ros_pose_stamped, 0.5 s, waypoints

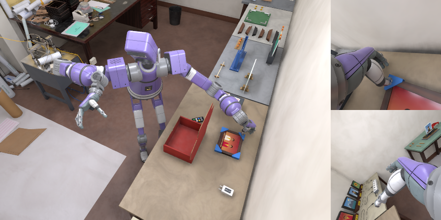R 461 -347 453, 91 21 -35, 19 -98 -6, 96, tips 15 -12 123, 21 106 124, 4 106 125, -13 107 122. L 499 564 35, 2 -2 -100, 6 -100 2, 39, tips 15 -21 124, 24 -75 125, 6 -75 125, -10 -40 66. Base. Camera 1137 -193 1269, -61 18 -77, 27 96 1
right_pose: {position: {x: 0.4613, y: -0.3474, z: 0.4533}, orientation: {x: -0.819, y: -0.062, z: -0.565, w: 0.083}}
right_gripper: {position: 0.0960}
right_thumb: {thumb_x: 0.0150, thumb_y: -0.0120, thumb_z: 0.1231}
right_index: {index_x: 0.0211, index_y: 0.1057, index_z: 0.1242}
right_middle: {middle_x: 0.0040, middle_y: 0.1063, middle_z: 0.1253}
right_ring: {ring_x: -0.0125, ring_y: 0.1067, ring_z: 0.1216}
left_pose: {position: {x: 0.4989, y: 0.5645, z: 0.0349}, orientation: {x: 0.999, y: 0.029, z: 0.009, w: 0.012}}
left_gripper: {position: 0.0393}
left_thumb: {thumb_x: 0.0152, thumb_y: -0.0208, thumb_z: 0.1236}
left_index: {index_x: 0.0238, index_y: -0.0750, index_z: 0.1253}
left_middle: {middle_x: 0.0061, middle_y: -0.0752, middle_z: 0.1248}
left_ring: {ring_x: -0.0098, ring_y: -0.0404, ring_z: 0.0662}
base: {forward: 0.0000, left: 0.0000, turn_left: 0.000}

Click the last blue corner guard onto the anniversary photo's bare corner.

right_pose: {position: {x: 0.4636, y: -0.3454, z: 0.4536}, orientation: {x: -0.819, y: -0.063, z: -0.564, w: 0.082}}
left_pose: {position: {x: 0.4982, y: 0.5658, z: 0.0644}, orientation: {x: 1.000, y: 0.027, z: -0.001, w: 0.002}}
left_gripper: {position: 0.0438}
left_thumb: {thumb_x: 0.0155, thumb_y: -0.0174, thumb_z: 0.1242}
left_index: {index_x: 0.0239, index_y: -0.0749, index_z: 0.1253}
left_middle: {middle_x: 0.0061, middle_y: -0.0753, middle_z: 0.1247}
left_ring: {ring_x: -0.0098, ring_y: -0.0404, ring_z: 0.0663}
base: {forward: 0.0003, left: 0.0002, turn_left: 0.000}
